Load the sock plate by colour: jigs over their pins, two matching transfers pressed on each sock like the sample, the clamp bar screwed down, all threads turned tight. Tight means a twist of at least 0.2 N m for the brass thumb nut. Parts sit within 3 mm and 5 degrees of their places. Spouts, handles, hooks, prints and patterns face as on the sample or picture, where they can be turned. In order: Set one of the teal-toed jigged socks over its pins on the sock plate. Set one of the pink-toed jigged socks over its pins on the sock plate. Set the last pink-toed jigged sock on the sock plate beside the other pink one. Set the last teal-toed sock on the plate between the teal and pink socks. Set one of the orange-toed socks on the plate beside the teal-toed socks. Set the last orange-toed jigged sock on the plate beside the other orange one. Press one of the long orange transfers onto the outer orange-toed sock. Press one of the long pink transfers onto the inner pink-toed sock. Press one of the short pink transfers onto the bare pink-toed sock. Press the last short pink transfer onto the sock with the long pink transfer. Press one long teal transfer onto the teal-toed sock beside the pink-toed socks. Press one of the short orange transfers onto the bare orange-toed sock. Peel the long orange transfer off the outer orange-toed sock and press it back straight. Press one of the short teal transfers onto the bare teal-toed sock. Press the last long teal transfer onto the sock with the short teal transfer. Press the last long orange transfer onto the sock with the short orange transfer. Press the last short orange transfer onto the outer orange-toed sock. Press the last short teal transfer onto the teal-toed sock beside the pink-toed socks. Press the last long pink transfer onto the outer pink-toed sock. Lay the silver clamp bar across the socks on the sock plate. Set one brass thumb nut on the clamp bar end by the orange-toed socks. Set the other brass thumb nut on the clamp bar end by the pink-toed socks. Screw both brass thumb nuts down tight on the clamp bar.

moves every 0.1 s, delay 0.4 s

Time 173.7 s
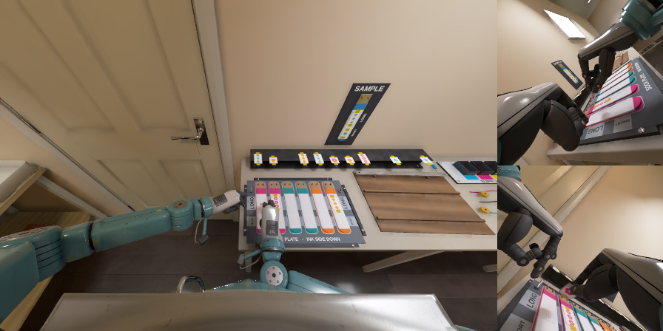C550 R514637313500564577512424564000t515539624i517551625m506544566e579611235 L498641321544586525426551456000t521456580i518453624m506456575e398585274 E500550

R499509495
R500505497
R500502499
R500501500
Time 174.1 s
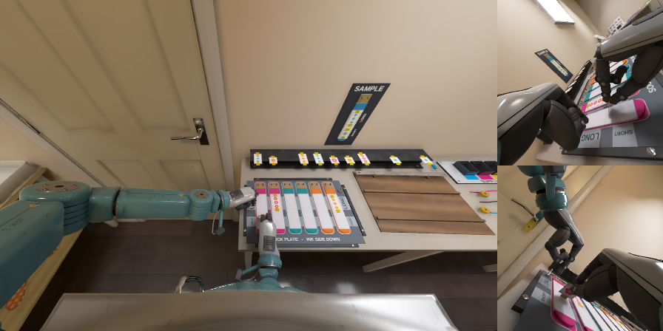C550 R513644308500564577512424564000t515539624i517551625m506544566e577612233 L504643323533592519420539453000t521456580i518453624m506456575e405576287 E500550

hold
hold
L503501497502501498500
R500501500 L507503493503501495500
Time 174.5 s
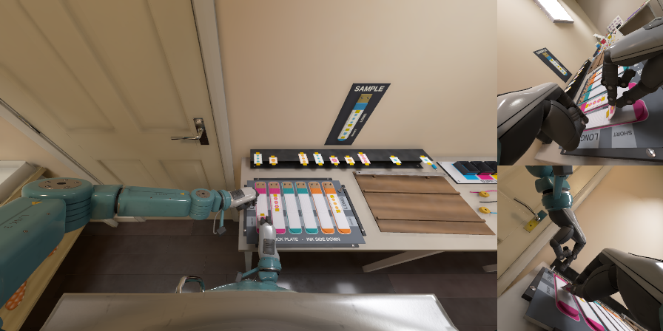C550 R513646307500564577512424564000t515539624i517551625m506544566e577612233 L505643323533593519420538453000t521456580i518453624m506456575e406576288 E500550

R500502500 L511506486505500491500
R500503499 L513507483507500488500
R500504498 L511508484507500488500
R500505498 L509509488506499491500
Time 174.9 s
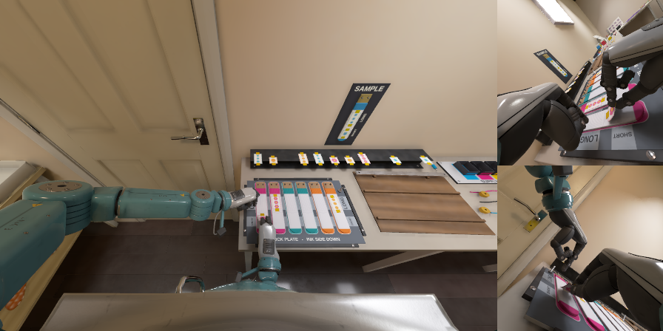C550 R513646307500564577512424564000t515539624i517551625m506544566e576612233 L506643322536591520421541455000t521456580i518453624m506456575e406579285 E500550

Rt502506498i501495498 L505510493504499495500
L502510497
L500510499
L500509499
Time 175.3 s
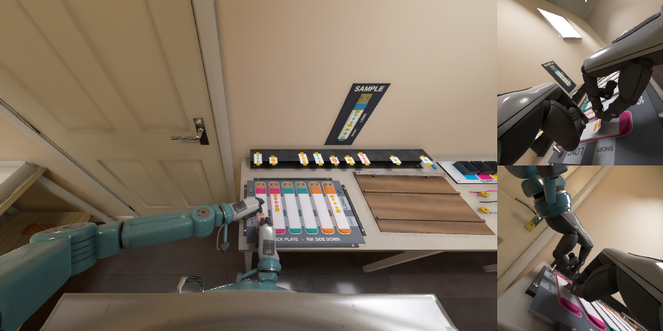C550 R513648307500564577512424564000t515539624i517551625m506544566e576612233 L511646316548583527428556459000t521456580i518453624m506456575e407593271 E500550

L499509499
Rt501504499i501496499 L498509499
Rt500501500i500499500 L497510499
R500499500t500499500i500501500 L497510499
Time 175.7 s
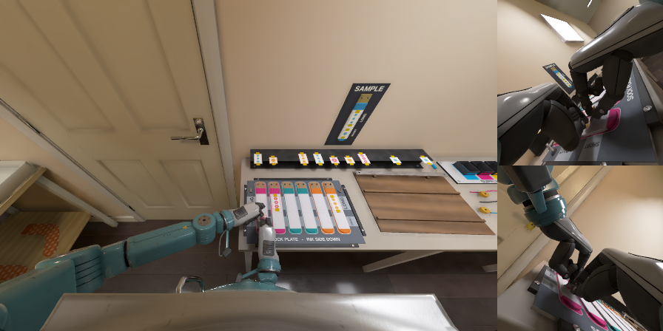C550 R513648307500564577512424564000t515540624i517551625m506544566e576612233 L512651315550581530430559460000t521456580i518453624m506456575e410601260 E500550

R500498500t500499500
R500497500t500498500i500502500 L498509501
Rt500499500i499506501 L499509501499500501500
R500498499t500496499i498512500m500500501 Li500503499
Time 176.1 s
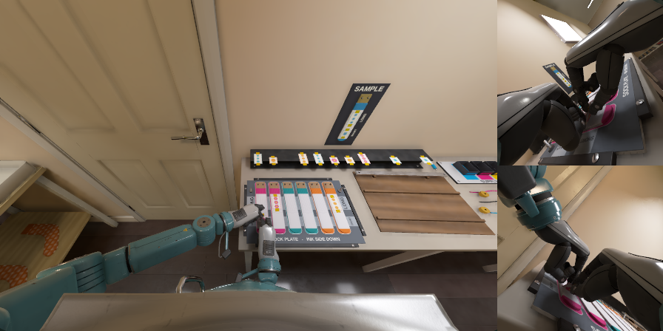C550 R513648307500564577512424564000t515539624i517552626m506544566e576612233 L511652315551580530430559460000t521456580i517451625m506456575e411603258 E500550

R500498498t501495499i498514501m500500504 Li500504499
R500498497t501495499i499508499m500500506
R499498496t501497499i500503500 Li501505498
R499498495m500499503
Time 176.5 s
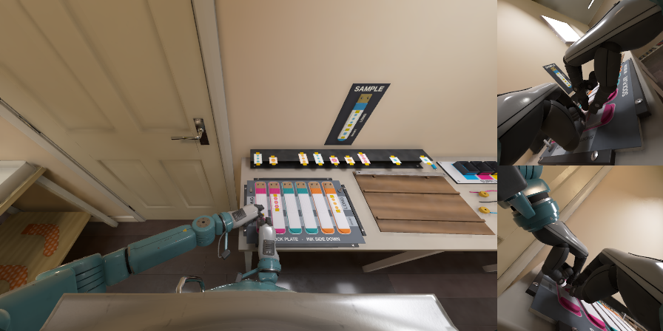C550 R513648307500564577512424564000t515536625i517551625m506544566e576612233 L511652315552580530430560460000t521456580i517450625m506456575e411603258 E500550

R499498495t500500499m500500502
R499498494m500500502 Li500503499
R499498493t500501500
R499499493t500502500 Li500504499
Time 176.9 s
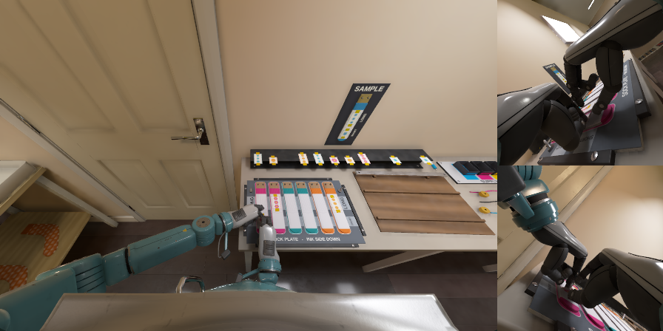C550 R513647306500564577512424563008t515529624i516561626m506543572e576612233 L511652314552580529431560460000t521456580i517449625m506456575e411603257 E500550

R500499492t500503500
R500500493t500503501 Li501507498
R500500491 Li501509497
R500500489 Li502510497
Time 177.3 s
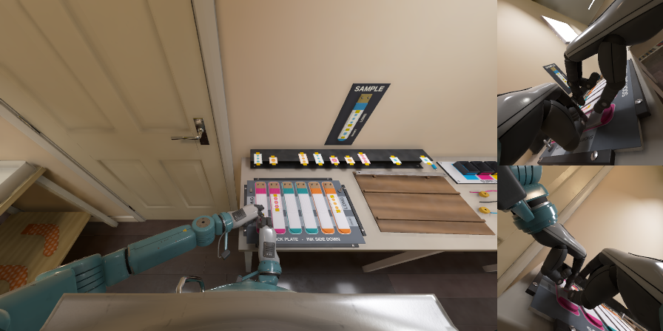C550 R513647305500564577512424564008t515529624i516561626m506543574e577612232 L511652314552580529431560460000t521456580i517448626m506456575e411603257 E500550

R500500492t500501500
Li502510496
L498509500
hold
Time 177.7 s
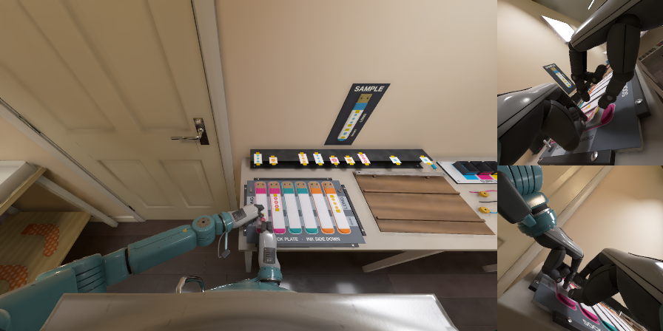C550 R513646301500564577512424564005t515532625i516561626m506543574e577612230 L511652315552580530431560460000t521456580i517450625m506456575e411603258 E500550

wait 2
R508497501t499498500i499502500 L499507500i501511496
R518492501500500499500t499496500i499503500 L500504501
R531488502t500497500e531491501 L501499502
R539485505e539486503 L502496502i502510496
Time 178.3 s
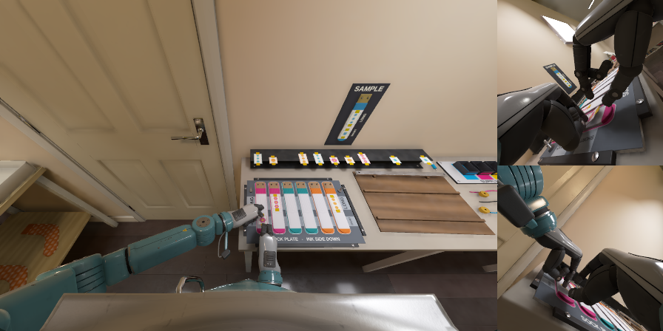C550 R513646299500564577512424564004t516533625i516561626m506543574e577612228 L511652315552580530431560460000t521456580i517450625m506456575e411603258 E500550

R543487515 L501497502
R544492525 L500500503i501506497
R544497534 L499505502i499500500
R543499538 L498507501i499496502
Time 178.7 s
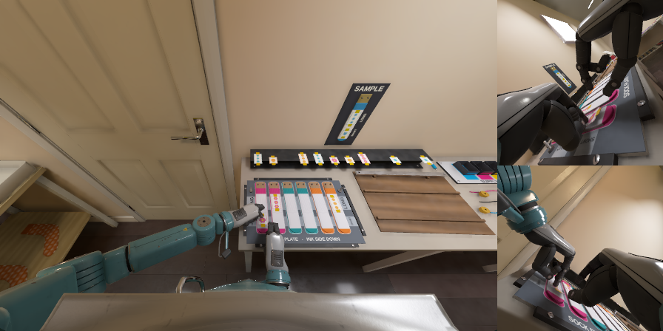C550 R520643299500564577512424564008t515530625i515563626m506544574e584610228 L512651315551581530430559460000t521456580i518455624m506456575e411602259 E500550

R543501539 Li499494502
R543501539e522483518 L500503500
R543501540e520483519 L502499499
R543501540 L502495496i499497501
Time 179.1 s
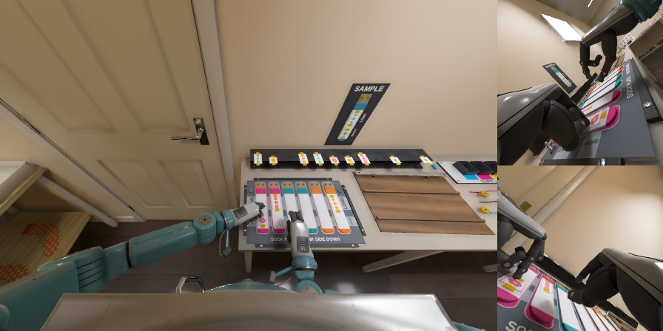C550 R540640311500564577512424564009t515530625i515563626m506544574e602601233 L512651316551581529430559460000t521456580i518459622m506456575e411602260 E500550

R543500539 L502496490
R543499538 L500499487
R543500539 L499505489
R542501539 L499507494
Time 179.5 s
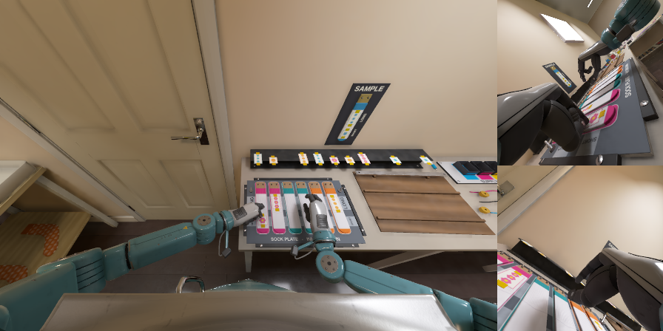C550 R556640325500564577512424564009t515530625i515563626m506544574e609595239 L511651315551581529430559460000t521457580i518456623m506456575e411601260 E500550

R542501539 L500504498
R542500538 L500500498i500498501
R539500535 L501497495
R533500531 L502495491i500498501
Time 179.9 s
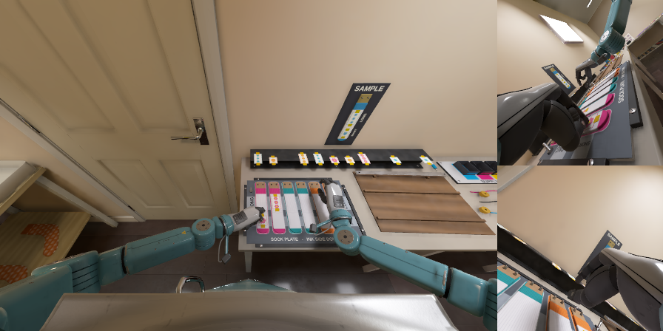C550 R574640342500564577512424564009t515530625i515564626m506544574e614589245 L512651311551581529430559460000t521456580i518455624m506456575e409602258 E500550

R522500520 L501497489
R511500510e499496509 L499502488i499500500
R504500503 L498507492
L498508497
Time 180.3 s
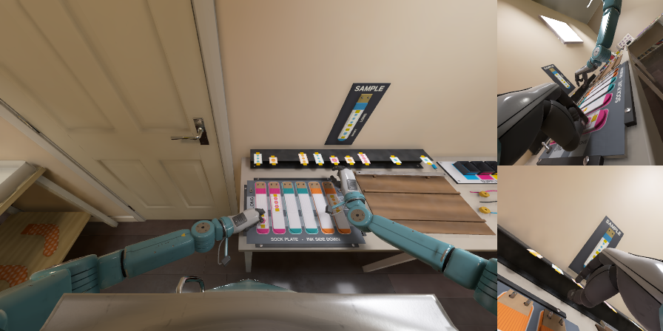C550 R592640358500564577512424564009t515530625i515564626m506544574e614587252 L512651309551581529430559460000t521456580i517452624m506456575e409602257 E500550

L499504499
L500500500i500501500
L501493503
L500486508i500502499e493489520
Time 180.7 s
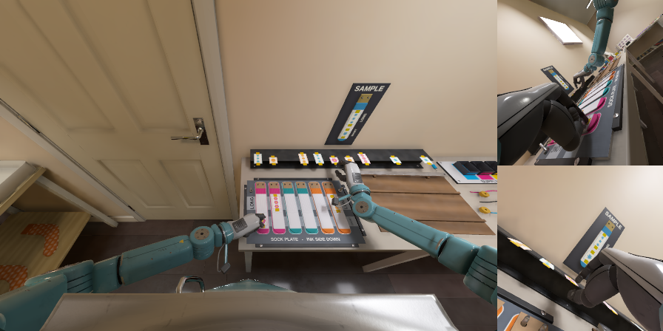C550 R598640364500564577512424564009t515530625i515564626m506544574e613586257 L512651305551581529430559460000t521456580i517452625m506456575e409603253 E500550

L495480519e490482528
L490478529e489479531
L489480532e491480527
L491484527i500501500e494484521
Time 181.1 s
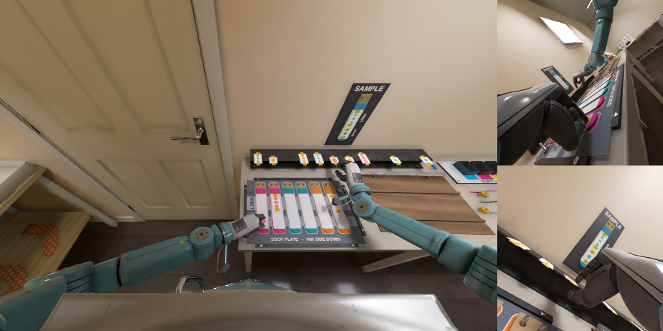C550 R598640364500564577512424564009t515530625i515564626m506544574e613586257 L512651305551581529430559460000t521456580i517452625m506456575e408602254 E500550

L494491516e497490512
L498497506i500501500e499496504
L500500501i500499500e500500501
hold
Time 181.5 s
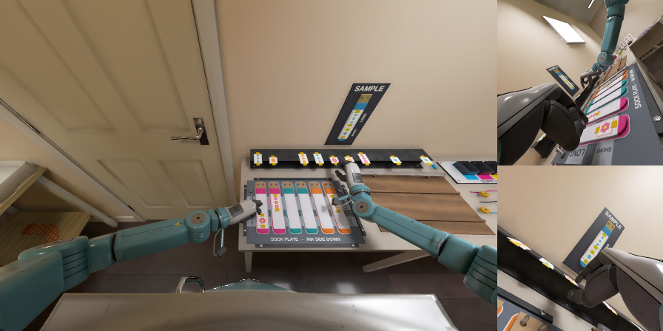C550 R598640364500564577512424564009t515530625i515564626m506544574e613586256 L508642316551581529430559459000t521456580i517453624m506456575e404595266 E500550

hold
Li500498501
Li500498501
R500501502 L500500500
